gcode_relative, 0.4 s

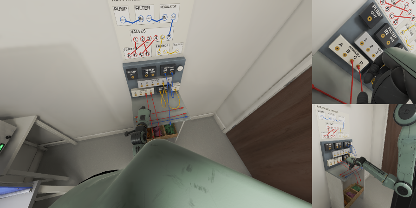R 319 -442 912, 7 -55 -83, 36 -76 54, 11, tips 22 35 129, 24 78 131, 8 52 89, -13 48 80. Base. Head -65 52. Camera 61 -69 1625, 26 -56 -79, -91 -42 0

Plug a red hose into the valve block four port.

G91 G1 X-22.5 Y42.1 Z-1.2 A-3.4 B10.7 C12.2 S10.8
